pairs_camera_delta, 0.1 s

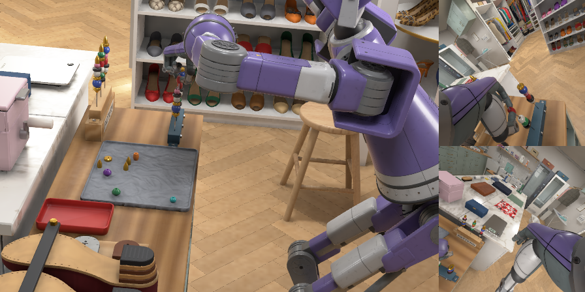R -80 -500 1960, -9 89 46, -99 -11 2, 96, tips 15 -12 123, 21 106 124, 4 106 125, -13 107 122. L -108 -170 1920, -16 84 52, 66 48 -58, 3, tips 17 -33 106, 18 -59 109, 7 -44 67, -10 -42 59. Base. Camera 879, 9 -89 -46

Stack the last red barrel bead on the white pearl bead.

R: position x=+0 y=+0 z=+0 | L: position x=-3 y=-14 z=-15 rotation rx=+0.1 ry=+0.0 rz=+0.1 grip=+3 thumb thumb_x=+0 thumb_y=+3 thumb_z=+0 index index_x=+0 index_y=-3 index_z=+0 middle middle_x=+0 middle_y=+0 middle_z=+0 ring ring_x=+0 ring_y=+0 ring_z=+0 | base forward=+0 left=+0 turn_left=+0.0
